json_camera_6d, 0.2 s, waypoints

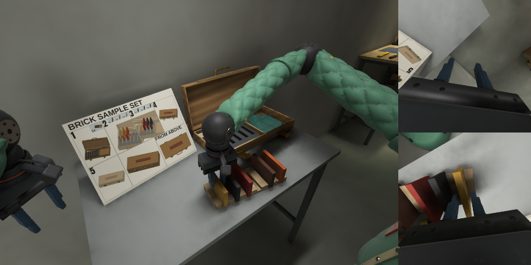R 60 160 650, 5 82 56, -92 26 -30, 29. L -323 174 419, 5 83 56, -38 54 -76, 48. Camera 577, -5 -83 -56
{"right": {"position": [0.060, 0.160, 0.650], "rotation": [0.393, 0.503, -0.770, -0.918, 0.258, -0.300], "gripper": 0.029}, "left": {"position": [-0.323, 0.174, 0.419], "rotation": [0.925, 0.174, -0.337, -0.377, 0.536, -0.756], "gripper": 0.048}}

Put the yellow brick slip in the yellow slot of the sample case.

{"right": {"position": [0.060, 0.164, 0.652], "rotation": [0.393, 0.504, -0.769, -0.918, 0.257, -0.301], "gripper": 0.029}, "left": {"position": [-0.323, 0.174, 0.419], "rotation": [0.925, 0.175, -0.337, -0.376, 0.536, -0.756], "gripper": 0.048}}
